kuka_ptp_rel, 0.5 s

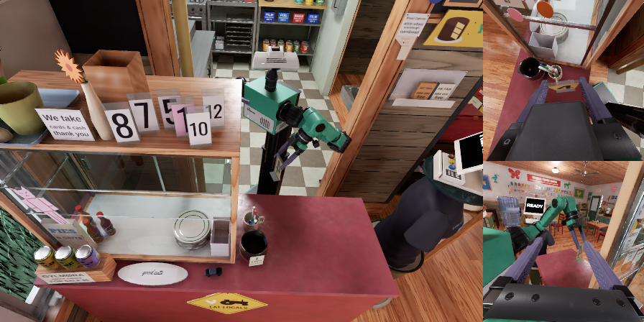R joints 50 25 -26 109 -59 69 -38, 316 57 1457, -26 97 -3, 97 26 0, 80. L joints 133 111 -85 135 113 -97 4, 353 336 1328, 49 -28 -83, -48 -87 1, 59. Torso joints 939. Camera 1026 750 2107, -51 -48 -71, -72 70 4

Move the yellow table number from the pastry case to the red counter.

R: PTP_REL {A1 -0.13, A2 -0.94, A3 0.71, A4 -0.11, A5 -0.89, A6 0.71, A7 0.69}
R: GRIP(80.0)
L: PTP_REL {A1 -6.35, A2 4.25, A3 -13.46, A4 -5.77, A5 -22.82, A6 12.65, A7 4.41}
L: GRIP(48.8)
